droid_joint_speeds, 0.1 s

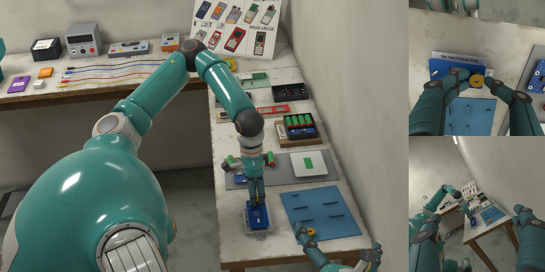R joints 36 60 43 101 -47 85 -106, 442 -342 282, 31 95 -7, 85 -31 -42, 126, tips 0 -75 146, 12 74 147, -12 74 147. L joints 136 66 -101 123 -76 70 163, 422 120 50, 0 -1 -100, 13 99 -1, 25, tips 0 22 145, 12 -21 147, -12 -21 147. Torso joints 357. Base. Camera 100 -1040 995, 15 84 -52, 97 -24 -11

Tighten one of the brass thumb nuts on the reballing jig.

[0.00, 0.00, 0.00, 0.00, 0.00, 0.00, 0.00, 0.00, 0.000, 0.000, 0.000, 0.000, 0.000, 0.000, 0.000, 0.000, 0.000, -0.01, 0.00, 0.01, 0.00, -0.01, 0.01, 0.06, 0.80, 0.000, 0.000, 0.000, 0.000, 0.000, 0.000, 0.000, 0.000, 0.000, 0.000, 0.000, 0.000, 0.00]
